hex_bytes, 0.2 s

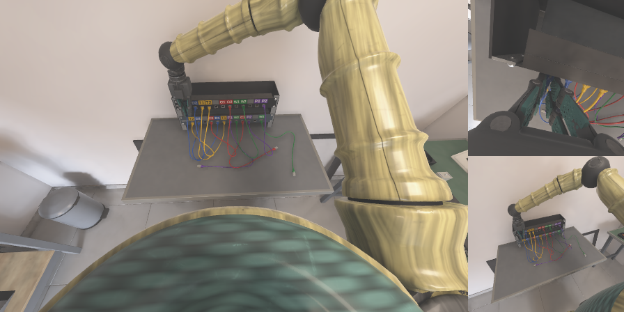R -217 491 620, 0 100 0, 100 0 3, 11. Base. Head -3 54. Camera 675, 0 81 59, 100 0 0

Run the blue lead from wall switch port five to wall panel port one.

8377FC7FE80C7FA7F4FF4800800800800800
